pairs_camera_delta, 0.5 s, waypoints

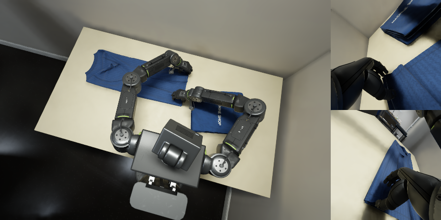R 85 -64 1177, -2 27 96, -93 -36 8, 46, tips 12 10 105, 18 68 105, 3 69 105, -11 69 102, -23 71 92. L 128 -253 1231, -1 21 98, -100 -8 1, 45, tips 13 -11 104, 18 -68 105, 3 -68 105, -11 -69 102, -23 -70 92. Base. Camera 1156, 3 -27 -96

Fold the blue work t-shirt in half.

R: position x=-3 y=+9 z=+28 rotation rx=+0.0 ry=+0.0 rz=+0.5 grip=-1 thumb thumb_x=+1 thumb_y=+0 thumb_z=+0 index index_x=+0 index_y=+1 index_z=+0 middle middle_x=+0 middle_y=+1 middle_z=+0 ring ring_x=+0 ring_y=+1 ring_z=+0 little little_x=+0 little_y=+1 little_z=+0 | L: position x=-2 y=+8 z=+29 rotation rx=+0.1 ry=+0.0 rz=+0.1 thumb thumb_x=+0 thumb_y=+1 thumb_z=+0 index index_x=+0 index_y=+0 index_z=+0 middle middle_x=+0 middle_y=+0 middle_z=+0 ring ring_x=+0 ring_y=-1 ring_z=+0 little little_x=+0 little_y=+0 little_z=+0 | base forward=+0 left=+0 turn_left=+0.0
